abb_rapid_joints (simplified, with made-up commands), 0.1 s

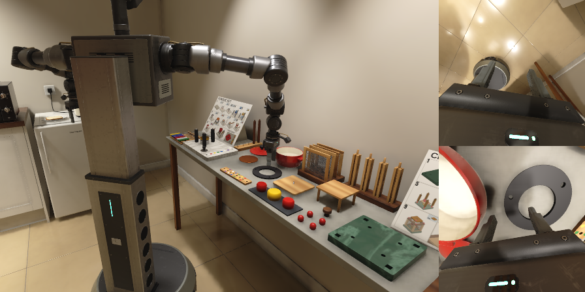R joints 73 77 -124 86 -39 -1 -156, 317 -625 46, -1 -1 -100, -97 24 1, 68. L joints 98 85 -118 110 -71 -6 7, 341 560 192, 0 0 -100, 96 -28 0, 68. Torso joints 876. Base. Camera -1002 -681 587, 91 23 -33, 25 -97 0
T_ROB_R: MoveAbsJ [72.7,76.9,-124.1,86.2,-39.5,-1.1,-155.8], v10, fine, tool0;
T_ROB_R: g_MoveTo 67.9;
T_ROB_L: MoveAbsJ [98.1,84.7,-117.9,109.7,-70.9,-5.9,7.4], v10, fine, tool0;
T_ROB_L: g_MoveTo 68.4;
Set_torso [876.4];
Set_base [0.0,0.0,0.0];

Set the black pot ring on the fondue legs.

T_ROB_R: MoveAbsJ [71.1,75.9,-124.2,84.8,-37.6,-0.2,-155.7], v80, fine, tool0;
T_ROB_R: g_MoveTo 48.9;
T_ROB_L: MoveAbsJ [98.1,84.6,-117.9,109.6,-70.9,-5.8,7.5], v10, fine, tool0;
